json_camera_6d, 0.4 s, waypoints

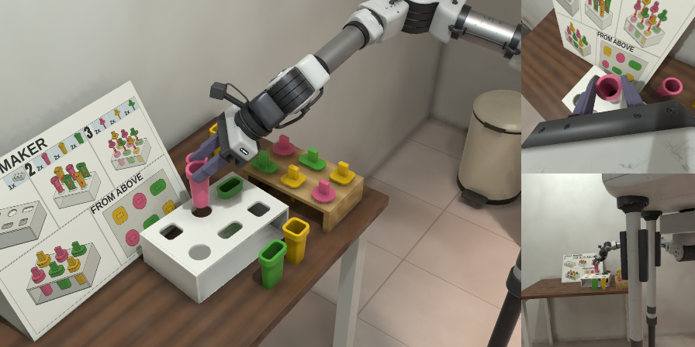R -113 -13 1263, -74 57 36, -12 -64 76, 45. Base. Camera 998, -1 -76 -65
{"arm": {"position": [-0.113, -0.013, 1.263], "rotation": [-0.666, -0.511, -0.543, -0.124, -0.642, 0.756], "gripper": 0.045}, "base": [0.000, 0.000, 0.000]}

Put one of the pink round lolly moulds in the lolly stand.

{"arm": {"position": [-0.114, 0.014, 1.287], "rotation": [-0.660, -0.519, -0.543, -0.115, -0.644, 0.756], "gripper": 0.032}, "base": [0.000, 0.000, 0.000]}
